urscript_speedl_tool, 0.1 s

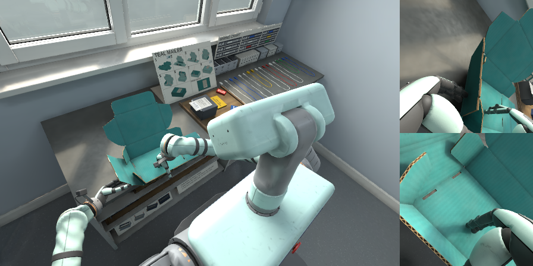R -47 782 445, 20 92 -34, -55 39 74, 81, tips 13 -10 103, 18 88 105, 3 90 105. L -188 720 345, 83 0 56, 42 -67 -62, 73, tips 13 2 105, 17 -82 105, 3 -85 105. Base. Camera 1537, 11 75 66, 99 -14 0

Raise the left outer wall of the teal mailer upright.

speedl(in_tool([0.000, 0.000, 0.000, 0.00, 0.00, 0.00]), a=5) # right
rq_move(0) # right
set_thumb([0.000, 0.000, 0.000]) # right
set_index([0.000, 0.000, 0.000]) # right
set_middle([0.000, 0.000, 0.000]) # right
speedl(in_tool([0.039, -0.099, 0.108, -0.50, -0.45, 0.00]), a=5) # left
rq_move(23) # left
set_thumb([0.000, 0.000, 0.000]) # left
set_index([0.000, 0.000, 0.000]) # left
set_middle([0.000, 0.000, 0.000]) # left
set_base([0.000, 0.000, 0.00])
